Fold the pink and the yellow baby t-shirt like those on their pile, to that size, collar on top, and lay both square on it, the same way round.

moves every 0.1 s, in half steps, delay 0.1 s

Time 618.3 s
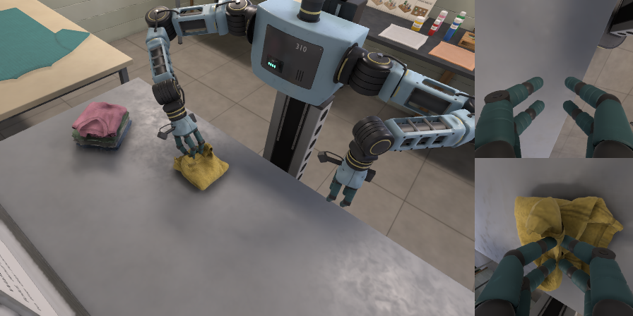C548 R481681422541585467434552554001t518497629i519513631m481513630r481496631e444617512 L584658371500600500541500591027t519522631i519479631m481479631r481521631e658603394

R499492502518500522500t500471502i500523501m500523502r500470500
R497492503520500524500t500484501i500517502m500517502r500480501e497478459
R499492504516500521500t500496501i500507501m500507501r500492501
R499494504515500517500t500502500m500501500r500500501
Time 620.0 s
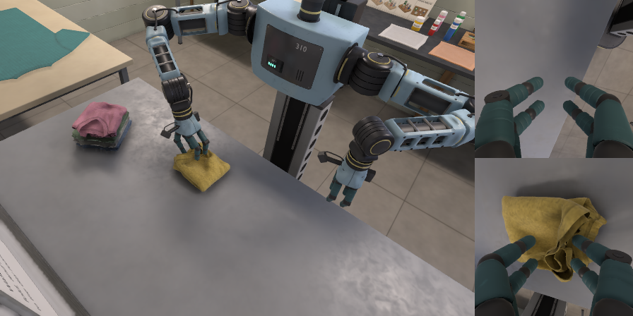C548 R480679422524595481426531560046t518469631i519531631m481532631r481469631e443613504 L584658371500600500541500591027t519522631i519479631m481479631r481521631e658603394

R509514505513500519500
R511518506518500522500
R511518506520500524500
R511518506520500524500
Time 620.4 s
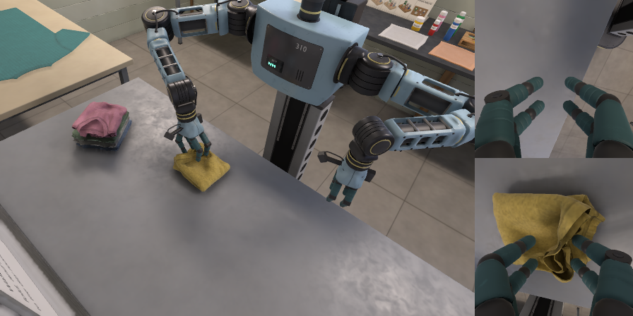C548 R481681423517598487424521562046t518469631i519531631m481532631r481469631e444612500 L584658371500600500541500591027t519522631i519479631m481479631r481521631e658603394

R509516508516500521500
R505512509513500516500
R497510513510500513500
R488508518508500509500
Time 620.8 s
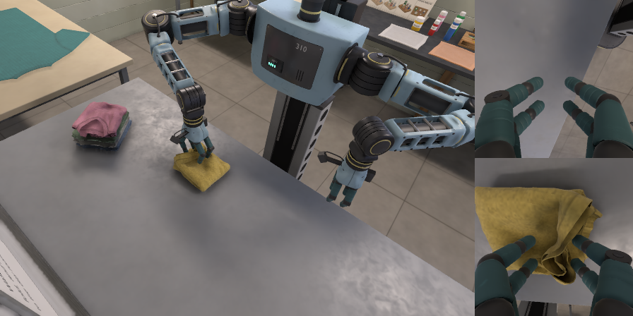C548 R482683424506600496423507563046t518469631i519531631m481532631r481469631e445612493 L584658371500600500541500591027t519522631i519479631m481479631r481521631e658603394

R481506523505500507500
R476504527503500505500
R473502530
R470502530
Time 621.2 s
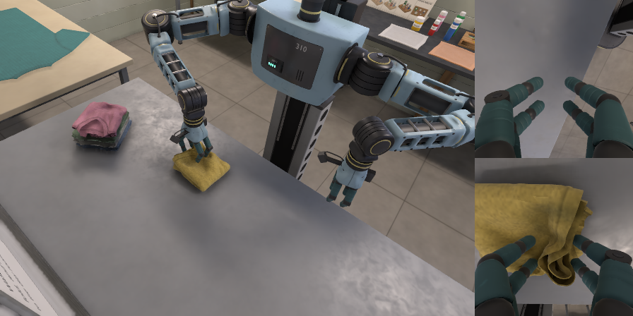C548 R480684427501600499422502563046t518469631i519531631m481532631r481469631e445612493 L584658371500600500541500591027t519522631i519479631m481479631r481521631e658603394

R470502530502500501500
R469502532
R469502532
R473502530
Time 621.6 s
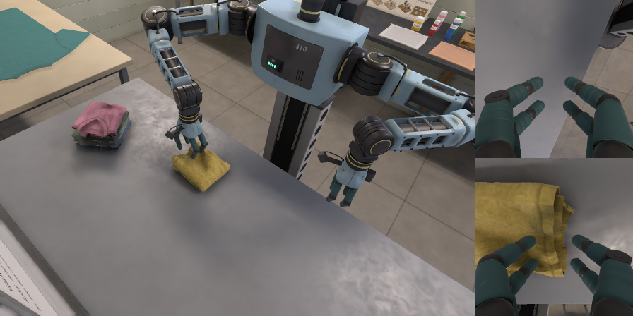C548 R475684431500600500422500563046t518469631i519531631m481532631r481469631e444611498 L584658371500600500541500591027t519522631i519479631m481479631r481521631e658603394

R480500525
R485496519
R488488511
R491474508
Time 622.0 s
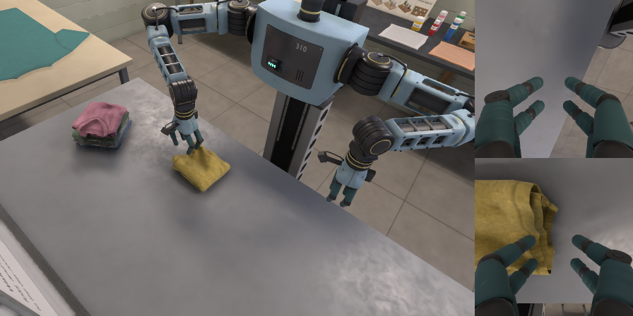C548 R472684435500600500422500563046t518469631i519531631m481532631r481469631e443611503 L584658371500600500541500591027t519522631i519479631m481479631r481521631e658603394

R493464505
R495456503
R496454502
R496458502
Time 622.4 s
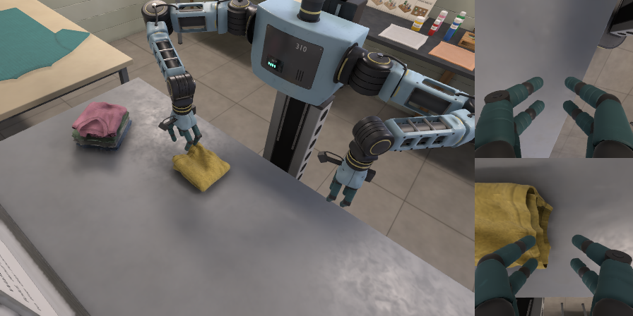C548 R470679436500600500422500563046t518469631i519531631m481532631r481469631e443609505 L584658371500600500541500591027t519522631i519479631m481479631r481521631e658603394

R497468503
R499480502
R500490503
hold
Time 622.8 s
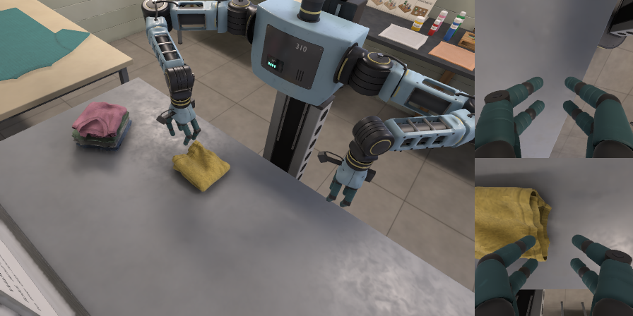C548 R470673436500600500422500563046t518469631i519531631m481532631r481469631e442607506 L584658371500600500541500591027t519522631i519479631m481479631r481521631e658603394

hold
hold
R505500497i500499500m500499500r500502499
R510500490502500501500t500508499i500487498m500487498r500514497e501494480
R521500481502500504500t500501500i500498500m500498500r500502500e501490467
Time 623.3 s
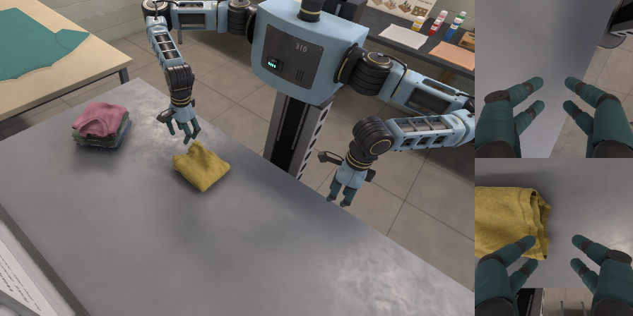C548 R470673436500600500422500563046t518469631i519531631m481531631r481469631e442607506 L584658371500600500541500591027t519522631i519479631m481479631r481521631e658603394

R528498471t500512497i500481495m500481495r500518495
R537496463503500505500t500498501i500504501m500504501r500495501
R544496456503500505500m500505501
R549498452505500507500
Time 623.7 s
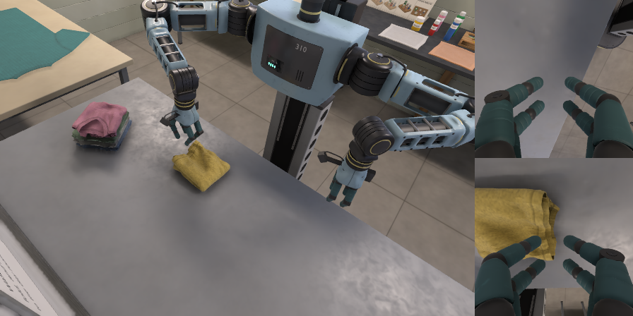C548 R473672432498600501422498563026t518477629i519519629m481520629r481481629e443606500 L584658371500600500541500591027t519522631i519479631m481479631r481521631e658604394

R552498449505500507500
R550498451505500507500
R548498454505500507500
R545500457503498505500
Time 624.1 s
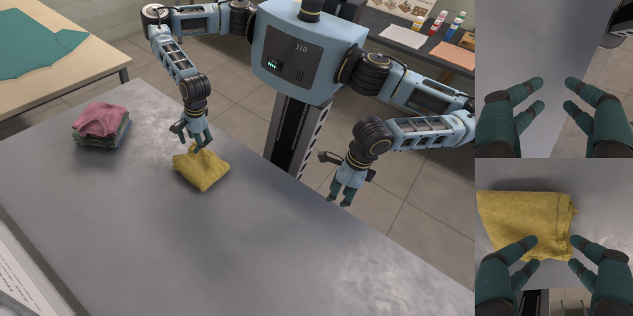C548 R480672425495600504423493563041t518472631i519528631m481528631r481472631e446606488 L584658371500600500541500591027t519522631i519479631m481479631r481521631e658604394

R541504459503500505500
R541508459503500505500
R541512459505500507500
R543516460505500507500
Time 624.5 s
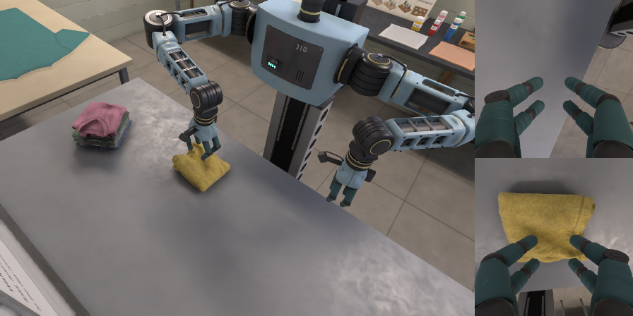C548 R487672418492599507423489563041t518471631i519528631m481529631r481471631e450606478 L584658371500600500541500591027t519522631i519479631m481479631r481521631e658604394

R543518460505500507500
R542518462503500505500
R537518463503500505500
R534518468503500505500
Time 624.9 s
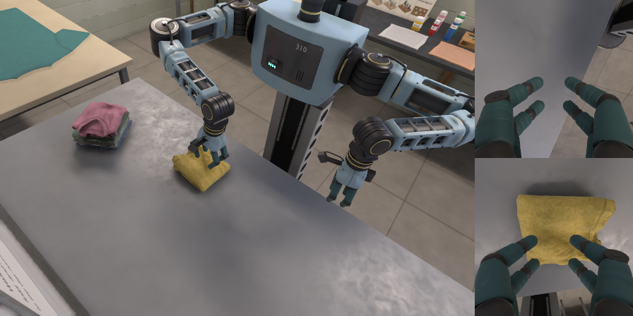C548 R493674412489599510423485562041t518471631i519528631m481529631r481471631e456607468 L584658371500600500541500591027t519522631i519479631m481479631r481521631e658604394

R529516474
R524514480502500504500
R516510487
R511508493
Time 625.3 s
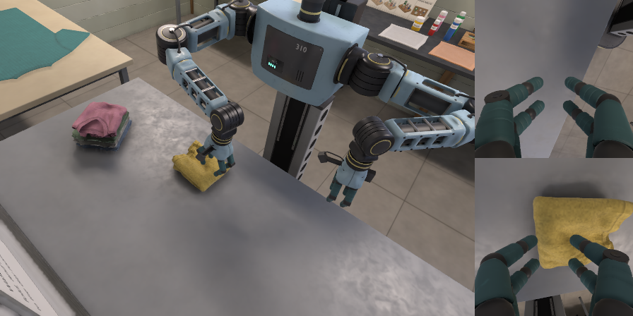C548 R498677407486598512424482562041t518471631i519528631m481529631r481471631e462609462 L585658371500600500541500591027t519522631i519479631m481479631r481521631e658604394

hold
hold
hold
hold
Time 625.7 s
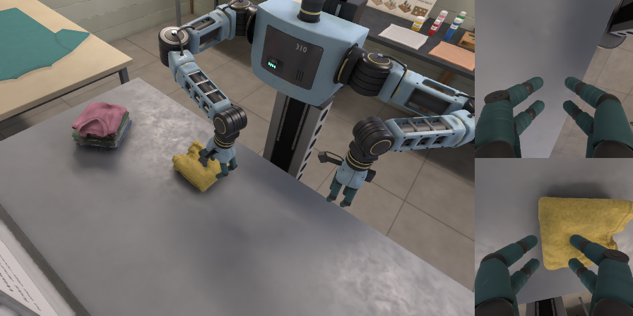C548 R499677406485598512424481562041t518471631i519528631m481529631r481471631e464609460 L585658371500600500541500591027t519522631i519479631m481479631r481521631e658604394

R499504502
R499510502
R497520503
R497528503499498502500
R496536505
R496540505
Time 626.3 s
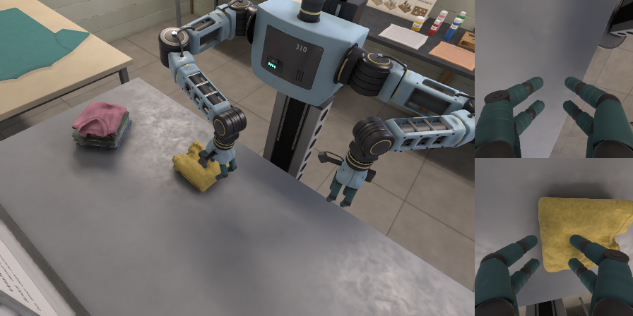C548 R499680406485598512424481562041t518471631i519528631m481529631r481471631e464610460 L585658371500600500541500591027t519522631i519479631m481479631r481521631e658604394

R496542505
R496540505
R497532503
R499524504
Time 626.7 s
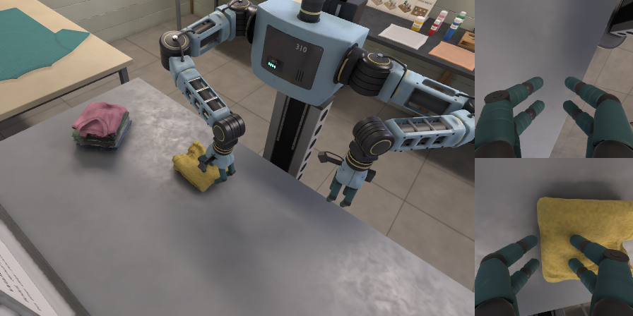C548 R498685406485598512423481561041t518471631i519528631m481529631r481471631e464613460 L585658371500600500541500591027t519522631i519479631m481479631r481521631e658604394

R499516504
hold
hold
hold
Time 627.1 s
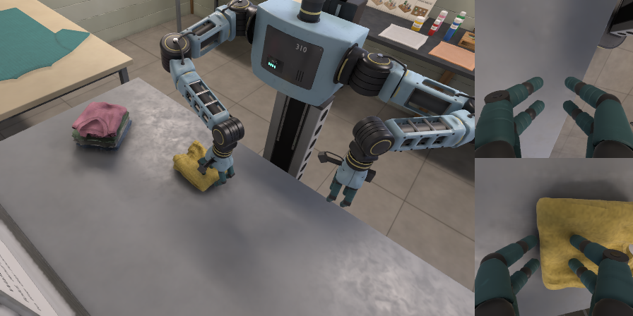C548 R498688407485598512423481561041t518471631i519528631m481529631r481471631e464614461 L585658371500600500541500591027t519522631i519479631m481479631r481521631e658604394

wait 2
R500504503
R500506503
R500508503
R499508502
R499508502i500501500
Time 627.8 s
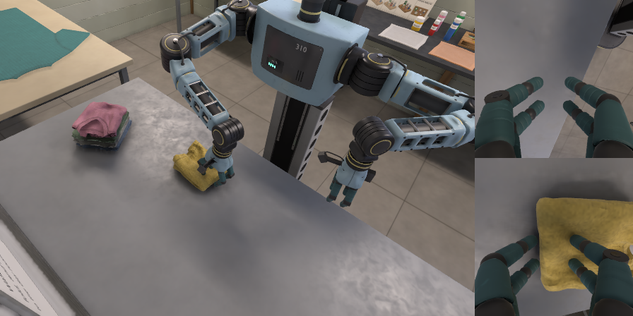C548 R498689407485598512423481561041t518471631i519528631m481529631r481471631e464614461 L585658371500600500541500591027t519522631i519479631m481479631r481521631e658604394

R499508502
R499508502
R500508503
R500508503
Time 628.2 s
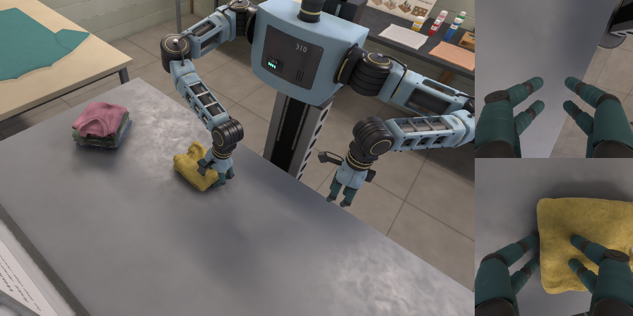C548 R498690407485598512423481561042t518471631i519529631m481529631r481471631e464615461 L585658371500600500541500591027t519522631i519479631m481479631r481521631e658604394

R499508504
hold
Rm500501500
hold
Ri500500499
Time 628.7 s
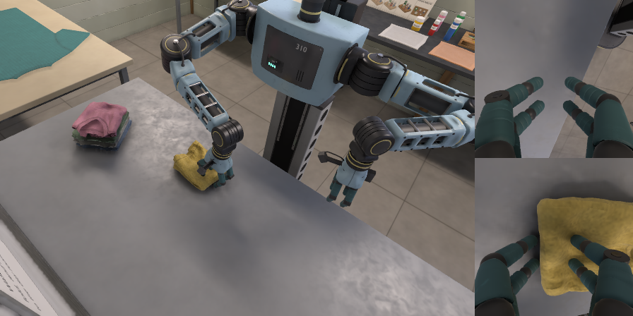C548 R498691407485598511423481561042t518471631i519529631m481529631r481471631e464615461 L585658371500600500541500591027t519522631i519479631m481479631r481521631e658604394

Rt500499500
hold
Rt500505500i500496500m500495500r500505500
R500506503502500501500
R500506503503500503500t500505500m500495500
R500506503505500504500t500505500i500496501m500495500r500505500
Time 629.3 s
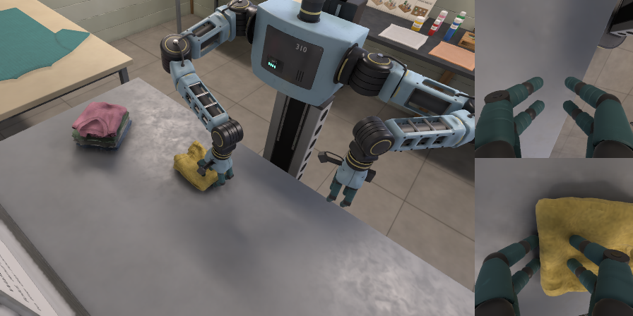C548 R498691407485598512423481561036t518475631i519527631m481526631r481475631e464615461 L585658371500600500541500591027t519522631i519479631m481479631r481521631e658604394

R499506502503500505500t500505500m500495500r500505500
R499506502503500505500t500505500i500496500m500495500
R499506502503502505500t500505500i500495500m500495500r500504500
R500506503505502504500t500505500i500494500m500494500r500504501
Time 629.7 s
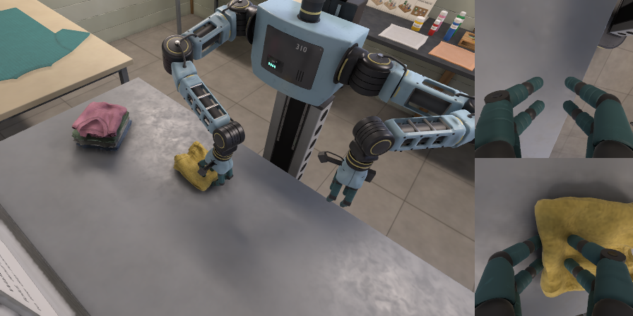C548 R498691407482597514424478561028t518481631i519525631m481522631r481479631e465615460 L585658371500600500541500591027t519522631i519479631m481479631r481521631e658604394

R500506503505500504500t500505500m500494500r500504501
R500506503505500504500t500505500i500494500m500494500r500504501
R500506503503500505500t500505500i500494500m500494500r500505500
R500506503503500505500t500505500i500493499m500493499r500505500
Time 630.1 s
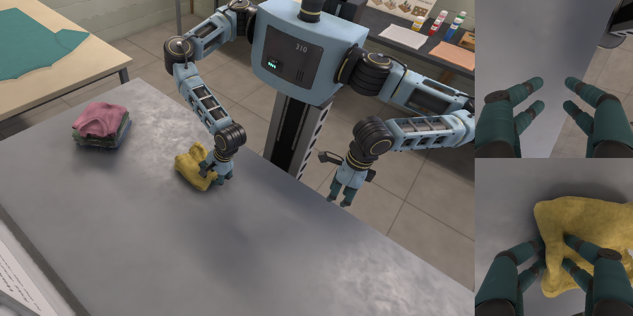C548 R498691407480597516425475561018t518487631i519521632m481518632r481484631e467615458 L585658371500600500541500591027t519522631i519479631m481479631r481521631e658604394

R499506502503500505500t500506500i500493499m500493499r500506500
R499508502503500505500t500506500i500493499m500492499r500506500
Rt500506499i500493499m500495499r500506499
R500506503503500503500t500507499i500498499m500498499r500506499
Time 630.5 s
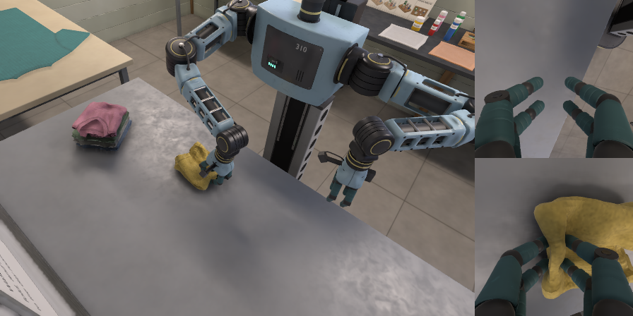C548 R498691407478596518426471560011t518492632i519518632m481515632r481489632e468615457 L585658371500600500541500591027t519522631i519479631m481479631r481521631e658604394

R500506503503500503500t500507499r500507499
Rt500501500
Rt500500499i500497499r500507499
Ri500497499r500507499
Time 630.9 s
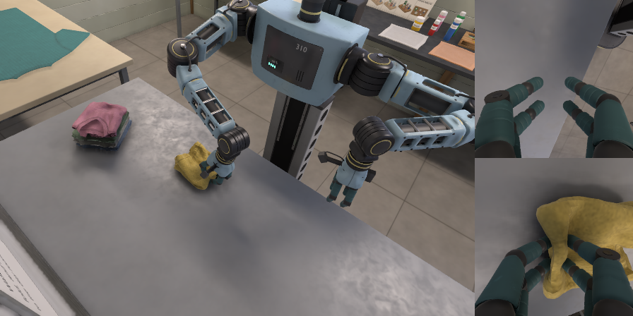C548 R498691407476595520426469560010t518494632i519520632m481517632r481492632e469615456 L585658371500600500541500591027t519522631i519479631m481479631r481521631e658604394

Rm500497499r500507499
R499506502t500508496i500488496m500488495r500511494
Rt500523486i500464481m500464479r500533476
Rt500534473i500450459m500449457r500546452
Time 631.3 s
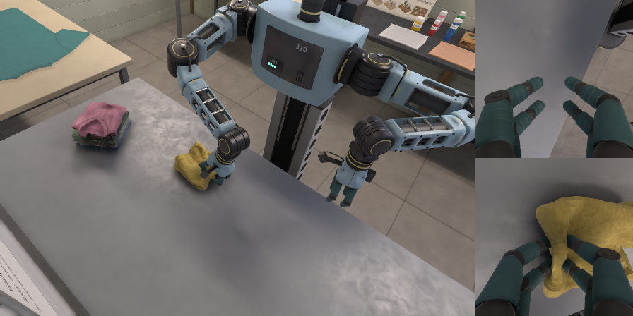C548 R498691407476595520426469560006t518496630i519518631m481517632r481495632e470616456 L585658371500600500541500591027t519522631i519479631m481479631r481521631e658604394

Rt500536468i500448449m500447446r500547443
Ri500449450
Rt500535469m500448447
hold
R499502502500500500500
hold
R500500503498500499500
R499496504
R499490504497500497500
R499482504497500497500
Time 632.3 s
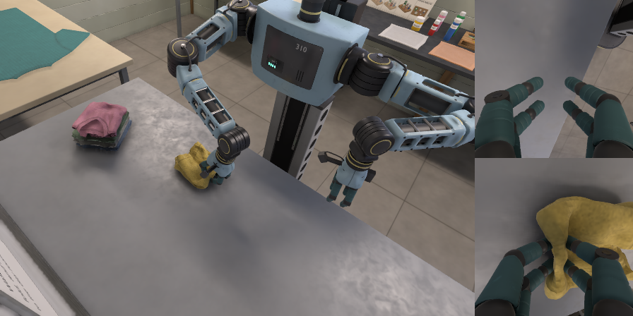C548 R497691407476595520426469560003t518498629i519516630m481515631r481497631e469615456 L585658371500600500541500591027t519522631i519479631m481479631r481521631e658604394

R497476503497500497500
R497472503497500497500
R496470505498500496500
R498468506497500495500
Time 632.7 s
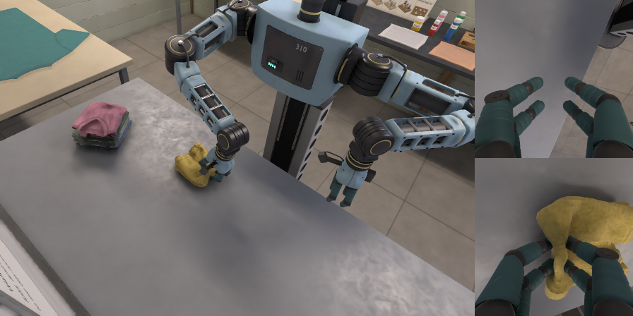C548 R497688407477596518426471560003t518498629i519516630m481515631r481497631e468614457 L585658371500600500541500591027t519522631i519479631m481479631r481521631e658604394

R498466506497500495500
R495464506497500495500
R494462508497500495500
R494458508495500493500
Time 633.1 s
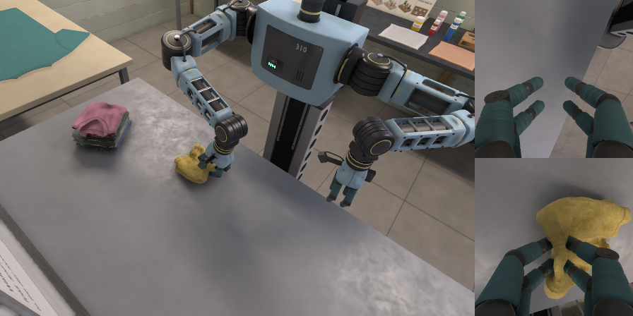C548 R497682408480596516425474561003t518498629i519516630m481515631r481497631e465611459 L585658371500600500541500591027t519522631i519479631m481479631r481521631e658604394

R494454508493500492500
R492452507493500492500
R491450508493500492500
R491450508493500492500
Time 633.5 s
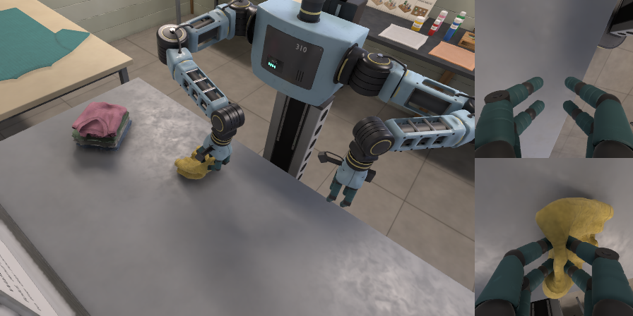C548 R496676408483598514424478561003t518498629i519516630m481515631r481497631e462608462 L585658371500600500541500591027t519522631i519479631m481479631r481521631e658604394

R492450509493500492500
R494450508493500492500
R494452508495500493500
R492452507495500493500
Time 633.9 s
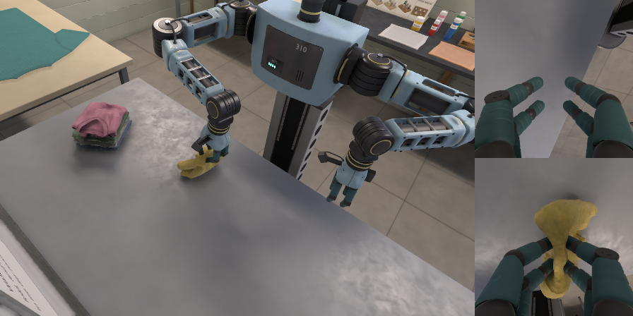C548 R495668409487599510423483562003t518498629i519516630m481515631r481496631e458605466 L584658371500600500541500591027t519522631i519479631m481479631r481521631e658604394

R494452508495500493500
R492448507493500492500
R492446507492500491500
R492444507492500491500
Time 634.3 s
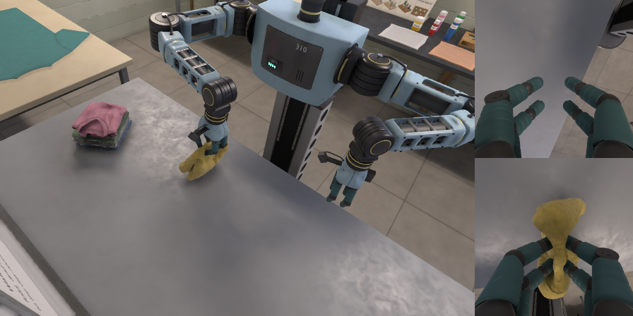C548 R494660410491599507423488563003t518497629i519516630m481515631r481496631e456602469 L584658371500600500541500591027t519522631i519479631m481479631r481521631e658604394

R492444507492500491500
R492446507493500492500r500546443
R492450507493500492500i500450451
R492454507493500492500
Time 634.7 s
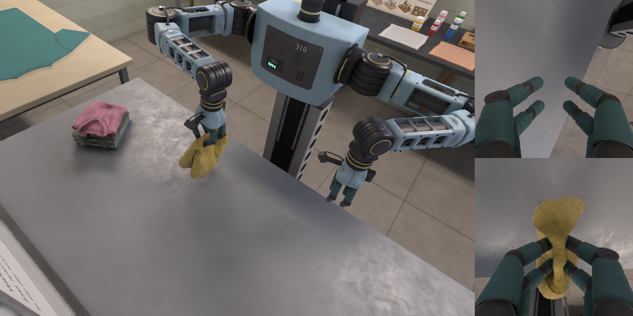C548 R492652410495600503422494563003t518497629i519516630m481515631r481496631e453599473 L584658371500600500541500591027t519522631i519479631m481479631r481521631e658604394

R495460506495500493500
R496468505497500495500
R497478503498500496500
R497488503
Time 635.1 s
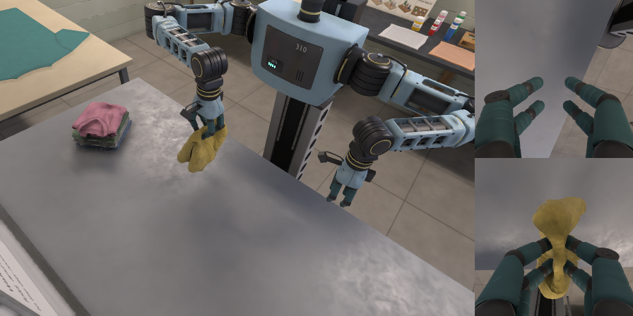C548 R491645411499600500422499563003t518497629i519516630m481515631r481496631e452597475 L584658371500600500541500591027t519522631i519479631m481479631r481521631e658604394

hold
hold
hold
hold
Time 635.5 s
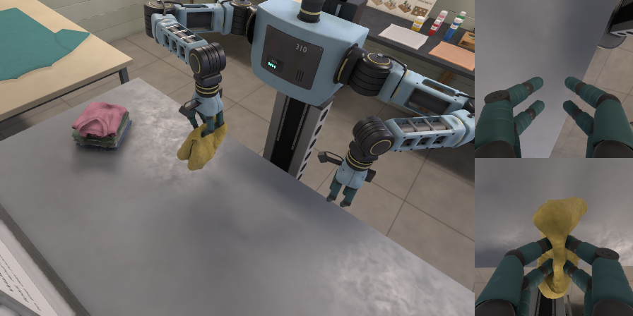C548 R491643411500600500422500563003t518497629i519516630m481515631r481496631e452597476 L584658371500600500541500591027t519522631i519479631m481479631r481521631e658604394

hold
hold
hold
hold
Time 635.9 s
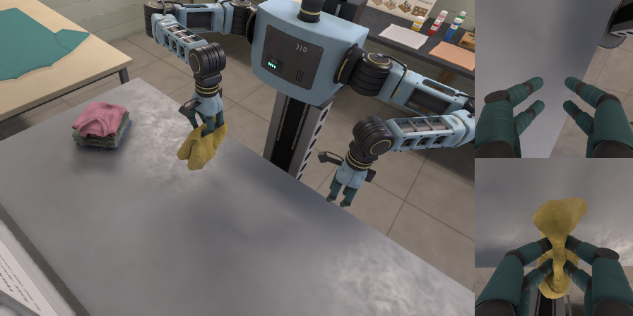C548 R491643411500600500422500563003t518497629i519516630m481515631r481496631e452597476 L584658371500600500541500591027t519522631i519479631m481479631r481521631e658604394

hold
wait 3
R502500501498500499500
R499500502
R497500500497504497500
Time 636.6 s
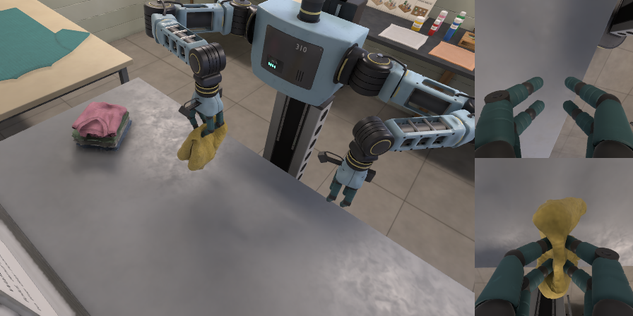C548 R491643411500600500422500563003t518497629i519516630m481515631r481496631e452597476 L584658371500600500541500591027t519522631i519479631m481479631r481521631e658604394

R494498501494508495500
R491496498491512492500
R488494496486516491500
R484492495485520490500
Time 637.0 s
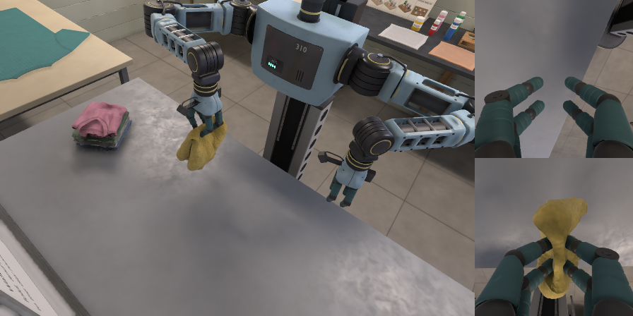C548 R490643411502600498424503565003t518497629i519516630m481515631r481496631e451597477 L584658371500600500541500591027t519522631i519479631m481479631r481521631e658604394

R481492492482524488500
R479490491481528485500
R476490491480530484500
R476490491478532482500
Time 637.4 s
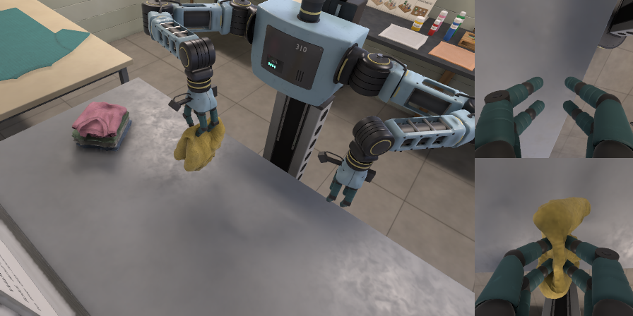C548 R488642409507599489433513573002t518497629i519516630m481515631r481496631e448598482 L584658371500600500541500591027t519522631i519479631m481479631r481521631e658604394

R475490490475532483500
R475488490475532483500
R475488490475532483500
R476490491477530484500
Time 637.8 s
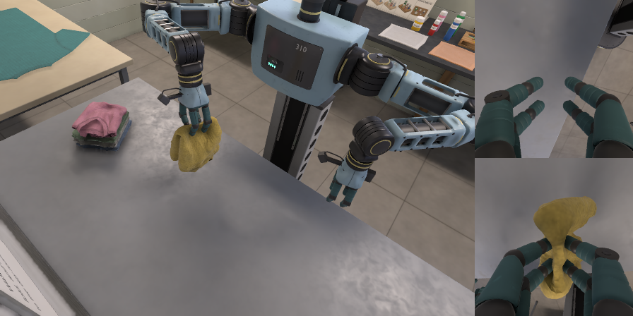C548 R485640407513596476447527581002t518497629i519516630m481514631r481496631e446600488 L584658371500600500541500591027t519522631i519479631m481479631r481521631e658604394

R478492492477528487500
R478492492477526487500
R481494492478526490500
R481494492478524490500
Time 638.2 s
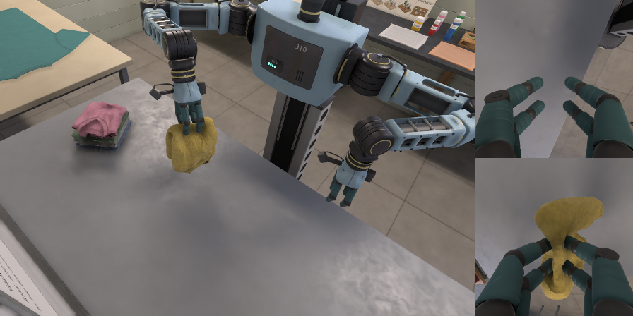C548 R481638405516592463462540583002t517497629i519515630m481514631r481496631e444602495 L584658371500600500541500591027t519522631i519479631m481479631r481521631e658604394

R479494494476524491500
R481494495475524493500
R479494494474526494500
R479494494474526494500
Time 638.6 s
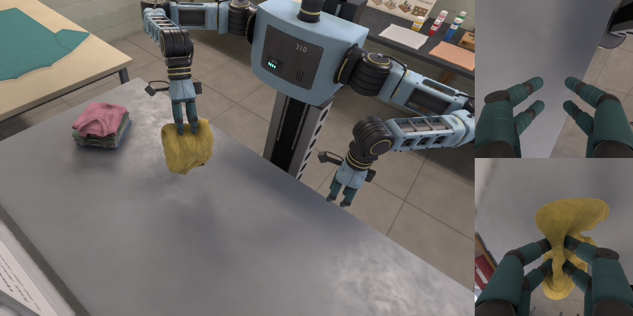C548 R478637403515586450475552582002t517497629i519515630m481514631r481496631e443604501 L584658371500600500541500591027t519522631i519479631m481479631r481521631e658604394

R479494494471526494500
R479496494470524496500
R479496494470524496500
R481496495471524497500e501508534
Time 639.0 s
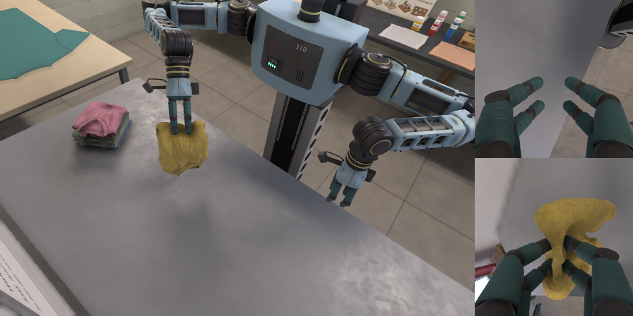C548 R474636401510577437488563576002t517497629i519515630m481514631r481496631e442606507 L584658371500600500541500591027t519522631i519479631m481479631r481521631e658604394

R481496495471524497500i500451452e502504530
R483496496473522499500
R485498496474520500500
R485498496477518500500
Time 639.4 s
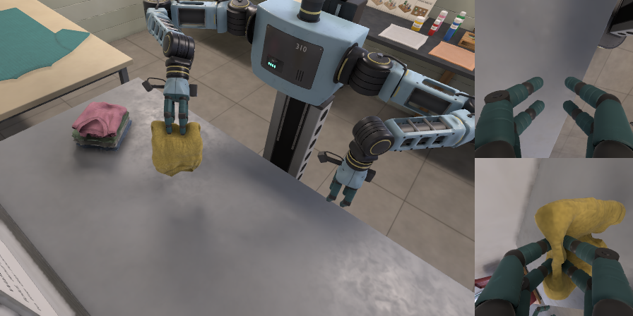C548 R471635400502567426498574567002t517497630i519515629m481514630r481496631e442607511 L584658371500600500541500591027t519522631i519479631m481479631r481521631e658603394

R488498496480516499500m500450449
R490498497483512499500
R493498499487510500500t502535469
R494500501490508500500
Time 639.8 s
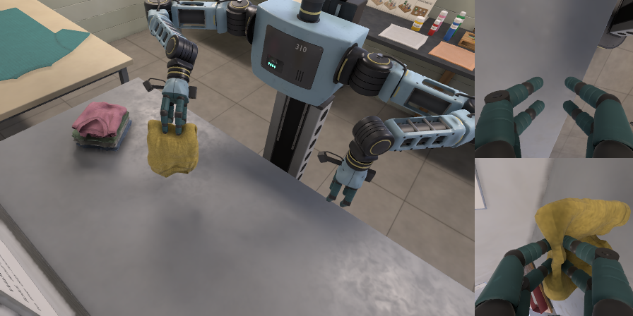C548 R469634399496559419503581559002t517497630i519515629m481514630r481496631e443608514 L584658371500600500541500591027t519522631i519479631m481479631r481521631e658604394

hold
hold
hold
R502502501500500500500
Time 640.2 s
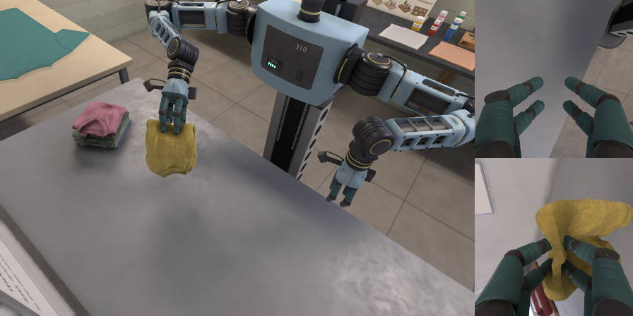C548 R468634398493555417505583555002t517497630i519515629m481514630r481496631e443609515 L584658371500600500541500591027t519522631i519479631m481479631r481521631e658604394

hold
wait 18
R495498503
R488496506
R475492508
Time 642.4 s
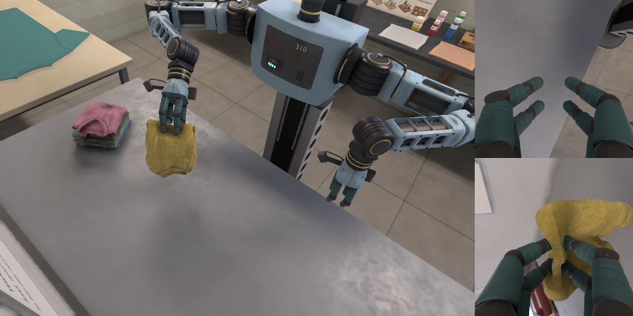C548 R468634398493556417505583555002t517497629i519515629m481514630r481496631e443609515 L584658371500600500541500591027t519522631i519479631m481479631r481521631e658604394

R463490511
R449486515
R438484519
R428484522
